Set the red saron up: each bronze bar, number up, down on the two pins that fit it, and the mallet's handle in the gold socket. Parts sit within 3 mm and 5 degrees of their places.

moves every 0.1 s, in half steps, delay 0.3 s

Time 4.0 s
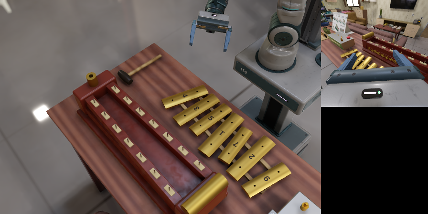C554 R523704461476525406403487521110e589620496

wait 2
R502502498502498500500
R507508495504496501500
R512512492506492501500
R518516489510488502500
R523520488514484503500
R529526485516480503500
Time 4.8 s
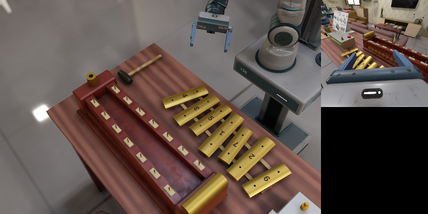C554 R524705460478527406403486519110e589620496

R533530486517478505500
R537534487519474506500
R541538488521470508500
R545540490525466509500
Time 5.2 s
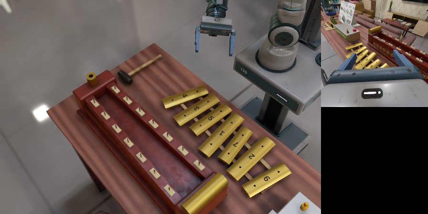C554 R529709458489536407402483505110e589620495

R547544497526464511500
R551544502528460514500
R549546508527456516500
R546546513529452518500
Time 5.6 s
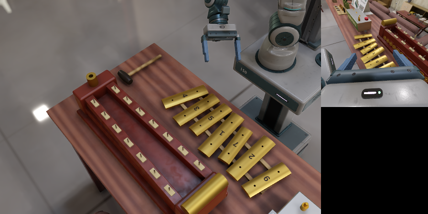C554 R538717455506550414404478480110e589620494

R543546519529448520500
R538546526528444522500
R530544532528440526500
R522540535527436528500
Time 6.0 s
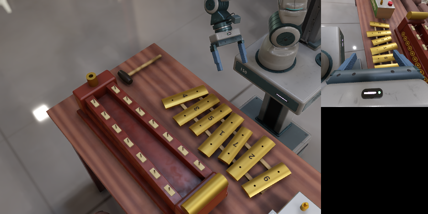C554 R548727457525568431420475446110e590620493

R513538537527434530500
R500536539525430529500
R488532540522428531500e500500502
R474530538522426533500e498500500
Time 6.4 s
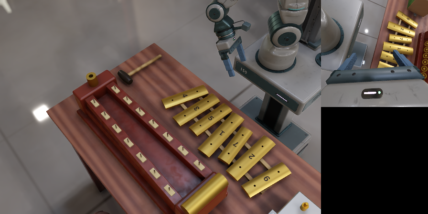C554 R554736464534585460456477413110e591620491

R457534541523414537500
R437538543528396544500
R420536533526396542500
R419528519522410535500e479506461
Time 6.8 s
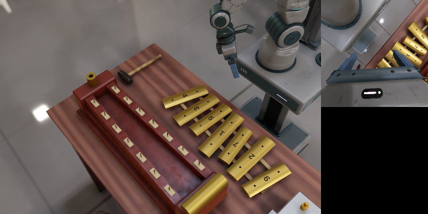C554 R552742470529594485498485401110e592620490

R420524511520418531500e479508449
R408520500522406533500e485510434
R405516485524400531500e488512426
R416508471521406527500e496512430
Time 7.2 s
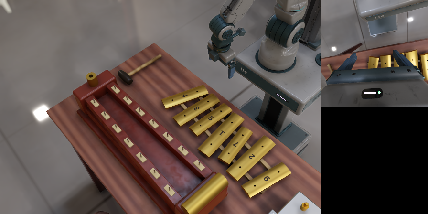C554 R538748477505599513559508419110e587620486

R429500459520410522500e505514434
R439496445520408520500e516514432
R450492433521408518500e523516433
R464490426519410516500
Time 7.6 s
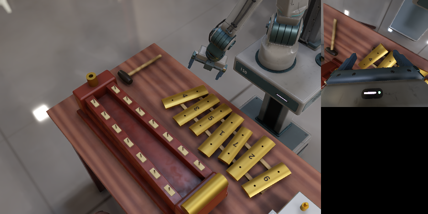C554 R520751473472594520592532478110e585623472

R477488422520412514500
R490486418520412512500
R502484417520414510500
R516486422521418508500e556520456
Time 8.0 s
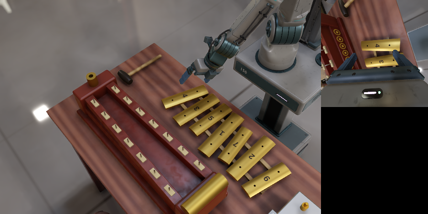C554 R510749459451587507580542543110e589626459

R527486426521422508500e561524457
R536486430519426506500e564522464
R541486439520430504500e561520471
R545488448520434504500e560520477
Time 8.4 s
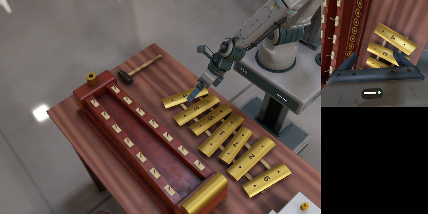C554 R512746442446584488536535586110e599629449

R550490453520438504500e560520485
R552490461518444502500e557518491
R551488469516448501500e552516494
R547490477516452501500e549514498
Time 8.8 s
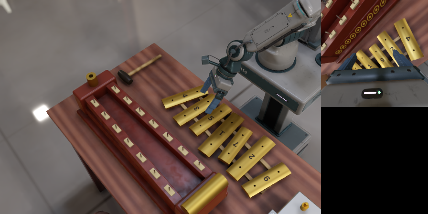C554 R521743429453585475488522597110e612634443

R546492483516458501500e545514501
R542492486515462499500e540512502
R539492489513468498500e536510505
R532494494510472500500e531510506
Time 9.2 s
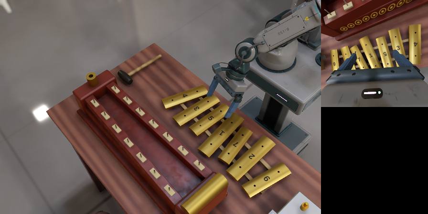C554 R532741423462588471453509588110e624637442

R527494497508476500500e526508505
R523494498506482499500e520506504
R517496497504486499500e516504503
R510498500504492501500e510502502
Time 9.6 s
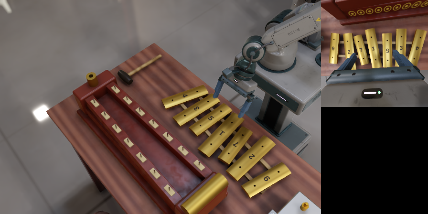C554 R539740421469590471434502575110e632640443

R504498501502496500500e506502501
Re502500500
R500500500
hold
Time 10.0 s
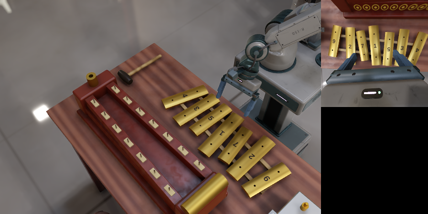C554 R543739421471591471428499569110e635641443

hold
R496516497500500500460
R493536495500500500460
R487562491500500500463
R484580489e443522438
R482590486e448548414
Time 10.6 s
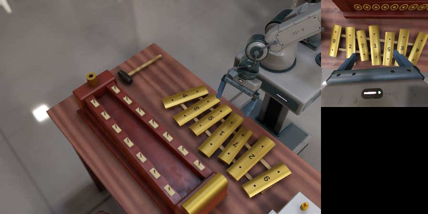C554 R543740421472591471428500569099e634641443

R484590487e459566410
R487570491e471562429
R493548495
R498524498
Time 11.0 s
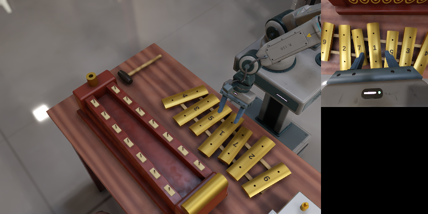C554 R539755418472591471428500569062e624645431

hold
hold
hold
R495512495
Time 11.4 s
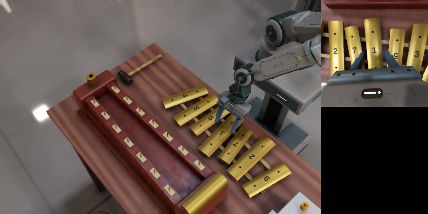C554 R538767417472591471428500569062e620655420

R492526490
R488534487
R490534490
R491530492
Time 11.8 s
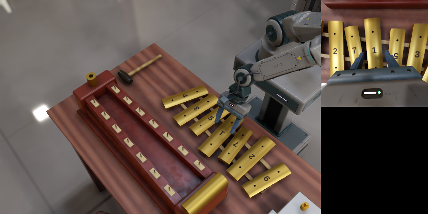C554 R537768417472591471428500569062e619656419

R491524492
R495514497
R498506500
hold
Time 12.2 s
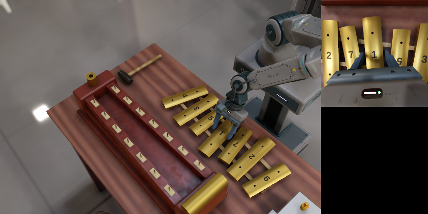C554 R535775414472591471428500569062e616664413

hold
R500500500500500500460
R500500500500500500460
R500498500500500500460
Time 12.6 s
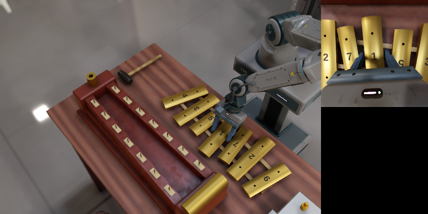C554 R535777414472591471428500569062e615666411

R500498500500500500490
R500500500500500500490
R500500500500500500490
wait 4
R500478500e508482512
R500454500
R500422498
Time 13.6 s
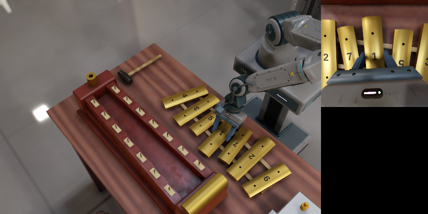C554 R535777414472591471428500569055e615666411

R505396497e524404584
R506382489e532408598
R503384482500502502500e537430591
R492392468498504502500e537460562
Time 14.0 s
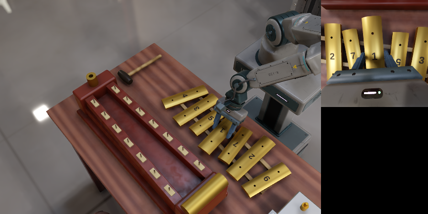C554 R535769414472592471428500569055e617657417

R479400453498504502500e529490528
R464416436500504502500e512512492
R452436423500506502500e492526468
R441458415e469534449
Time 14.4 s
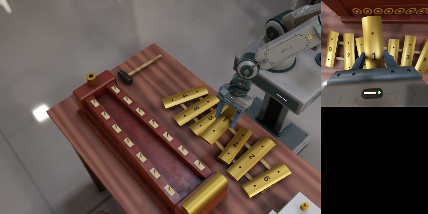C554 R535746410472592472429500570055e624643434

R436476412498504502500e456540442
R434488412498504502500
R434496412498504500500
R432500413
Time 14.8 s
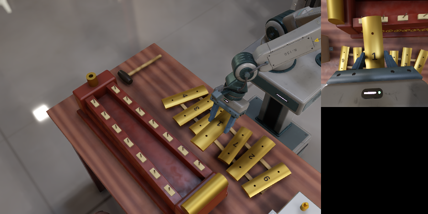C554 R526733395471592473431499572055e624647429

R431502415500504502500
R433502415
R440502421498504502500
R451506437e449548471
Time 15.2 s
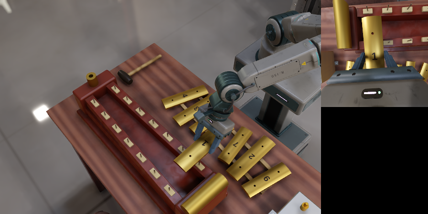C554 R512733376471592474433500574055e611657417

R467508459
R486502479
R495494495
hold
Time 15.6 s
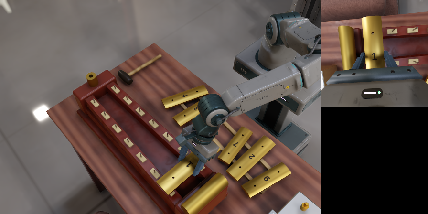C554 R499735360469592475435499576055e598668408

hold
hold
hold
hold
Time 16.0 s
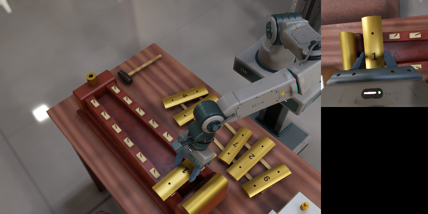C554 R497736358469592474435500576055e596671407

R502492502
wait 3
R498506502
R495518503500502500500
R497522504
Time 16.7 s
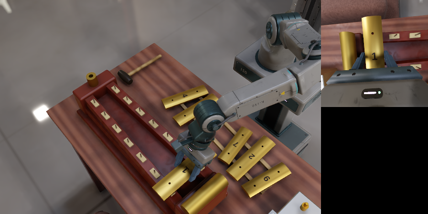C554 R497736358469591474435500576055e596671407

R502518502
R504520501
R502524500
R500522502
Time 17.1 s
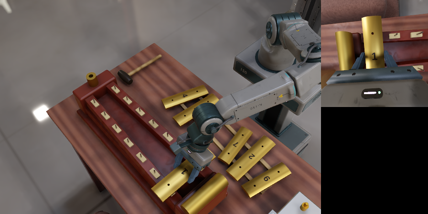C554 R496739358469592475436500577055e595672406

R499514504
R502504502500500500500
hold
hold
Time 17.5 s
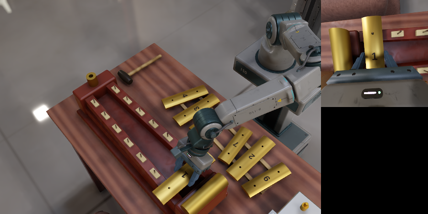C554 R497745358469592474436500577055e595674405

R502502500500500500510
R500502500500500500505
hold
R500500502
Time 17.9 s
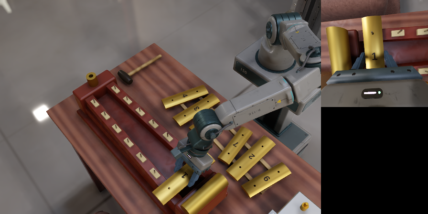C554 R496746358469591474436500577056e595675405

hold
hold
hold
hold
